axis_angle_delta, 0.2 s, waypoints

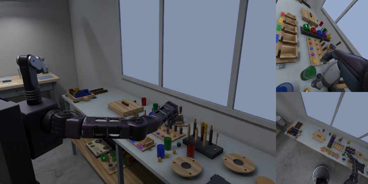R 599 -395 148, 0 0 -100, 91 42 0, 59, tips 12 3 105, 20 75 105, 5 75 105, -8 34 56, -18 33 50. Base. Camera -377 -853 732, 78 54 -31, 56 -83 -2

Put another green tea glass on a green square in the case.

position: 0.6 0.5 -4.9; rotation: 0.12 0.21 0.97 0.5; gripper: 6.0; thumb: 0.0 0.0 0.0; index: 0.0 0.1 0.0; middle: 0.0 0.1 0.0; ring: 0.0 0.0 -0.1; little: 0.0 0.0 0.0
base: 0.0 0.0 0.0
